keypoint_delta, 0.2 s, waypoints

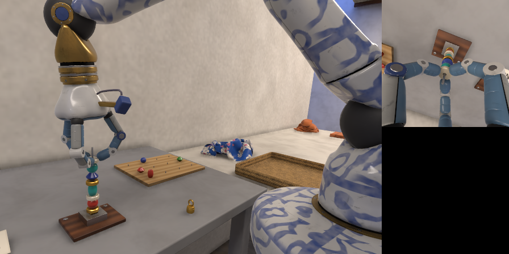R -177 150 420, 9 99 10, -81 13 -57, 17, tips 0 -17 131, 15 7 131, -14 7 131. Base. Camera 272, 1 16 99, 100 -7 0

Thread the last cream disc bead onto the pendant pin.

R500499500488503491512499508t500506496i493496496m506496496 B500500500
